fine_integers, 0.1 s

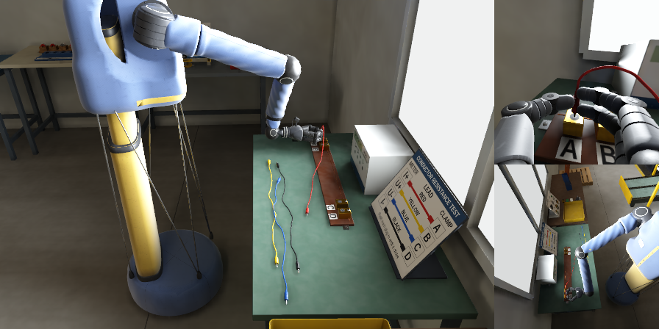R 859 8 79, 99 -11 -9, -11 -99 2, 3, tips 0 -15 159, 15 9 160, -15 12 162. Base. Camera 100 -1806 1066, 16 84 -52, 98 -21 -3
85857,779,7942,22534,-1077,20573,313,0,-1504,15925,1517,917,16041,-1517,1201,16159,0,0,0

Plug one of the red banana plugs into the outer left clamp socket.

85787,764,7907,22554,-1073,20542,0,0,-105,15123,1517,-60,15485,-1517,-97,15453,-2,-6,-2
